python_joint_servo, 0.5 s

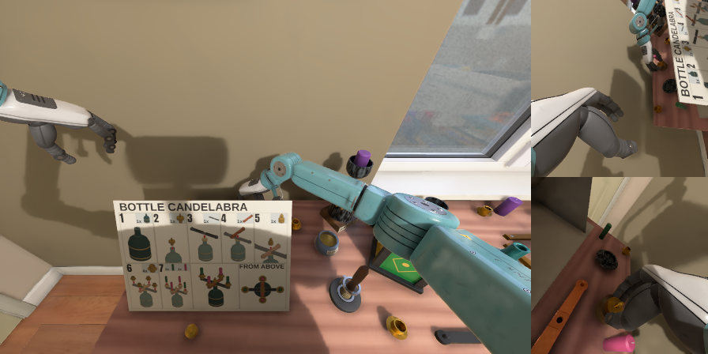R joints 85 8 -77 60 83 -55 -25, 619 47 41, 0 0 -100, 33 94 0, 30, tips 15 24 125, 21 68 126, 4 70 125. L joints 85 68 -33 106 85 -89 -20, 541 376 314, 23 23 -95, -70 71 0, 50, tips 15 -14 125, 21 -79 125, 4 -80 125. Torso joints 171. Base. Head 0 39. Camera 215 0 512, 77 0 -63, 0 -100 0
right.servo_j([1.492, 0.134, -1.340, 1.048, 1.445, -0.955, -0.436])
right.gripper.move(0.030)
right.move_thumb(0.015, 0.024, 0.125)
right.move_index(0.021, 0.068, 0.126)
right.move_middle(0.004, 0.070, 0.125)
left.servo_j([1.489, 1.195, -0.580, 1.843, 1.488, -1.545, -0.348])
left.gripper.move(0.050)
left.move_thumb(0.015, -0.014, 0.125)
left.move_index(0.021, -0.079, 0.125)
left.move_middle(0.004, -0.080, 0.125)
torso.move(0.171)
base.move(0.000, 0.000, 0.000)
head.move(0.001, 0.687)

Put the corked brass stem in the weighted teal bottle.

right.servo_j([1.531, 0.151, -1.327, 1.101, 1.435, -0.993, -0.367])
right.gripper.move(0.012)
right.move_thumb(0.018, 0.053, 0.115)
right.move_index(0.020, 0.049, 0.119)
right.move_middle(0.005, 0.059, 0.122)
